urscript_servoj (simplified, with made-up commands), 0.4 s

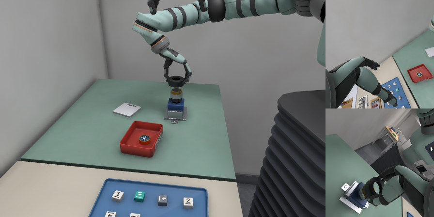R joints 56 63 -54 84 160 -139 -75, 413 -328 139, 0 0 -100, -94 33 0, 47, tips 13 9 104, 18 69 105, 3 69 105. L joints 118 30 -76 93 113 -107 123, 463 -70 397, 0 0 -100, -100 0 0, 81, tips 13 10 103, 18 -89 104, 3 -90 105. Torso joints 288. Base. Camera 558 409 448, -11 -86 -49, -99 13 0
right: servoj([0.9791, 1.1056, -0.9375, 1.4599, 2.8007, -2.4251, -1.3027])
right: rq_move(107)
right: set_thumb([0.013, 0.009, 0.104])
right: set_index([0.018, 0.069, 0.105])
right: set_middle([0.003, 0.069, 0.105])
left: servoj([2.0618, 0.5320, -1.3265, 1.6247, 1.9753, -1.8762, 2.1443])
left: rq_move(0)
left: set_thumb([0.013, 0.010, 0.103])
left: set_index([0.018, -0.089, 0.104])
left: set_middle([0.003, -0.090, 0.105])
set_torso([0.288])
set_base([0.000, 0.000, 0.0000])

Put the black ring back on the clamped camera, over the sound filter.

right: servoj([0.9500, 1.0552, -0.9477, 1.4425, 2.7293, -2.4208, -1.3706])
right: rq_move(152)
right: set_thumb([0.014, 0.026, 0.102])
right: set_index([0.018, 0.058, 0.104])
right: set_middle([0.003, 0.062, 0.104])
left: servoj([2.0595, 0.5316, -1.3271, 1.6261, 1.9727, -1.8746, 2.1449])
set_base([0.000, 0.000, 0.0001])
